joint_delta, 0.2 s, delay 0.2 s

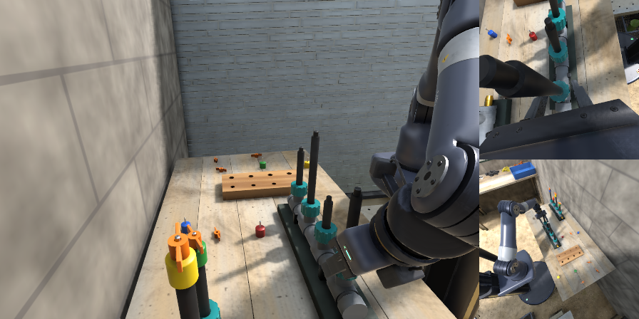R joints -52 60 56 -25 88 -44, 451 345 95, 12 -55 -83, -98 -21 0, 49. Torso joints 514. Base. Camera 628 636 401, -7 -92 -39, -99 10 -4

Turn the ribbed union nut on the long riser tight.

R466389726349225276500
